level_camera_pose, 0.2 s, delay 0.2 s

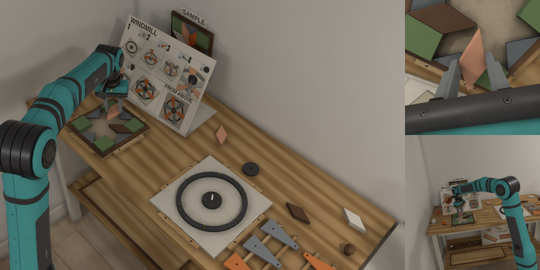R -250 1116 1210, 0 100 0, -100 0 -2, 37. Camera 1176, 5 71 70, 100 -7 0
R438779552500600500400500498037

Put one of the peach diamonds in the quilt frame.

R437781553500600500400500498031
